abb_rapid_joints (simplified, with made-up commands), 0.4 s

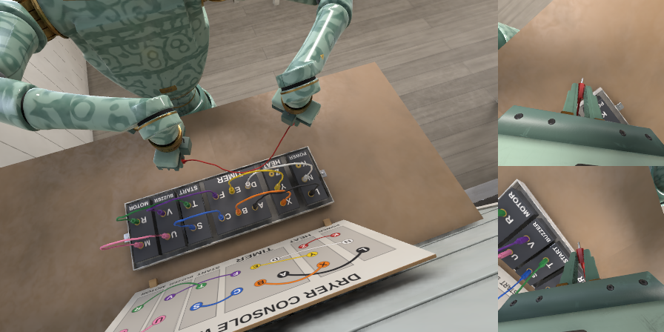R joints 116 6 -105 84 137 -100 35, 494 0 954, -3 -8 -100, -93 35 0, 12. L joints 109 57 -99 103 138 -127 40, 473 340 951, -15 19 -97, 77 63 0, 12. Torso joints 262. Base. Camera 790 113 1534, -36 10 -93, 31 95 -2
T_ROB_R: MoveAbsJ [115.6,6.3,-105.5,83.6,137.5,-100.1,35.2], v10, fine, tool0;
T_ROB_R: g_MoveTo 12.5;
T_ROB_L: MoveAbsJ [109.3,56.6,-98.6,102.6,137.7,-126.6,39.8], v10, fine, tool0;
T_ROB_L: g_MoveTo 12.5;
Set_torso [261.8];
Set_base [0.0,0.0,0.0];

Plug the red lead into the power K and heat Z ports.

T_ROB_R: MoveAbsJ [116.6,6.6,-99.9,89.7,119.7,-78.8,51.5], v300, fine, tool0;
T_ROB_R: g_MoveTo 0.2;
T_ROB_L: MoveAbsJ [107.6,68.7,-88.8,106.6,128.3,-107.7,41.1], v150, fine, tool0;
T_ROB_L: g_MoveTo 0.2;
